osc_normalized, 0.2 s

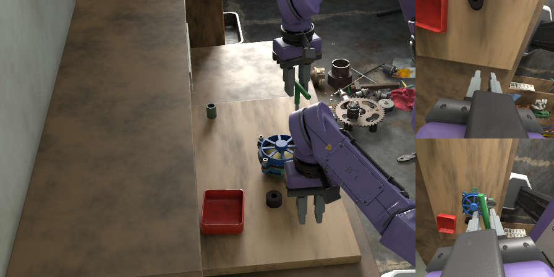R 412 -112 216, 0 0 -100, -94 -35 0, 24. L 416 201 131, 0 0 -100, -100 -6 0, 21. Base. Camera 538 1027 982, 6 -78 -62, -100 -1 -7

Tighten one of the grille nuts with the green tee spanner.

[-0.004, 0.002, 0.136, 0.000, 0.000, 0.000, 0.49, 0.000, 0.000, 0.000, 0.000, 0.000, 0.000, 0.56, 0.000, 0.000, 0.000]
